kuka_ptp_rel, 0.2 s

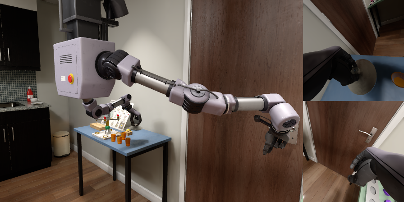R joints 37 58 37 80 -73 -45, 467 -707 237, 3 26 -96, 100 2 4, 19, tips 14 30 125, 22 64 125, 5 63 125, -11 40 66, -27 38 60. L joints 26 11 81 37 -82 -46, 589 273 152, 0 0 -100, -69 73 0, 16, tips 14 -30 124, 22 -63 126, 5 -60 125, -12 -41 57, -27 -39 53. Torso joints 618. Base. Camera -465 -887 557, 72 68 -13, 68 -73 1

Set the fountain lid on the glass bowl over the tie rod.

R: GRIP(18.9)
L: PTP_REL {A1 -0.05, A2 5.65, A3 4.21, A4 5.49, A5 -3.27, A6 2.20}
L: GRIP(1.2)
L: SET_ring({ring_x -0.1, ring_y -0.6, ring_z -1.1})
L: SET_little({little_x -0.1, little_y -0.9, little_z -1.4})
